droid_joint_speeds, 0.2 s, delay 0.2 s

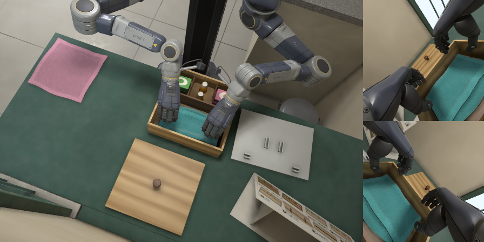R joints 18 98 -93 104 54 -72 74, 490 32 136, 13 0 -99, 94 33 12, 50, tips 15 14 124, 21 79 125, 4 79 125, -13 80 122, -27 82 110. L joints 62 77 -77 116 60 -70 30, 491 188 136, 12 0 -99, -93 35 -11, 49, tips 15 -15 124, 21 -79 125, 4 -79 125, -13 -80 122, -27 -81 109. Torso joints 502. Base. Camera 896 139 1130, -36 -6 -93, -32 94 7

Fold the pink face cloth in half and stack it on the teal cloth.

[0.08, 0.10, 0.24, -0.21, 0.46, -0.12, -0.40, 0.47, 0.000, 0.000, 0.000, 0.000, 0.000, 0.000, 0.000, 0.000, 0.000, 0.000, 0.000, 0.000, 0.000, 0.000, 0.000, -0.24, 0.23, 0.21, -0.24, 0.33, -0.25, 0.00, 0.49, 0.000, 0.000, 0.000, 0.000, 0.000, 0.000, 0.000, 0.000, 0.000, 0.000, 0.000, 0.000, 0.000, 0.000, 0.000, -0.002, 0.000, 0.000, 0.00]
